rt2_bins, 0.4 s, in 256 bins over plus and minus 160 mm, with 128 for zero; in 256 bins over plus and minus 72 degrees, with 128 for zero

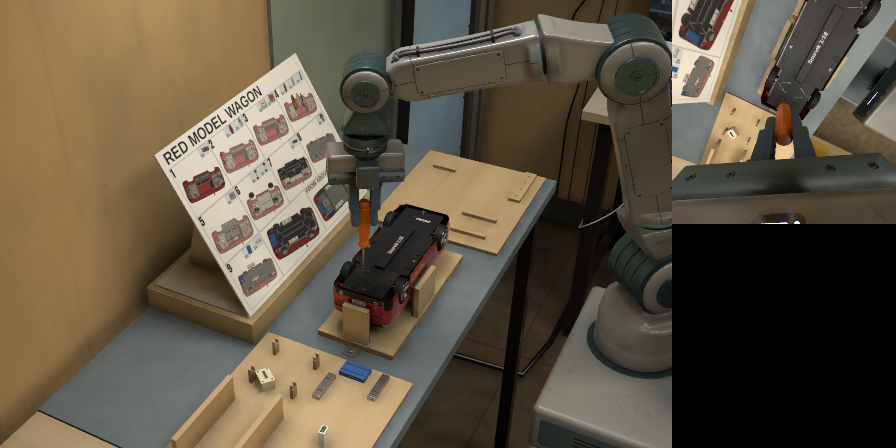R 464 219 223, 1 0 -100, -84 -55 -1, 17. Camera -48 1219 983, 40 -72 -57, -88 -48 -2

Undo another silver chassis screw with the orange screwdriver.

0 123 141 127 128 128 45 254
